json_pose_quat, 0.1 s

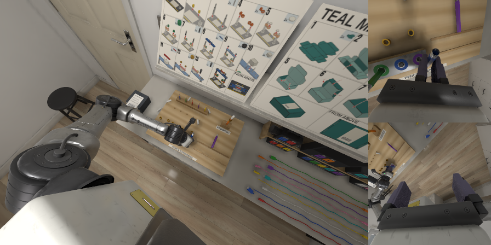R 300 -330 596, 0 0 -100, -39 -92 0, 94. L 355 109 119, 33 -29 -90, -24 -95 22, 13. Base. Head 37 69. Camera 205 34 812, 29 22 -93, 60 -80 0
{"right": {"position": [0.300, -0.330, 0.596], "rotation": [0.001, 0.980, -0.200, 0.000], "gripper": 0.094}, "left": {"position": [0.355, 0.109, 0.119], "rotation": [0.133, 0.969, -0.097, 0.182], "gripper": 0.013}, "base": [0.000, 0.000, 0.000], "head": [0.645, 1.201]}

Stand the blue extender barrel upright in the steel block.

{"left": {"position": [0.343, 0.145, 0.125], "rotation": [0.117, 0.927, -0.138, 0.328], "gripper": 0.000}}
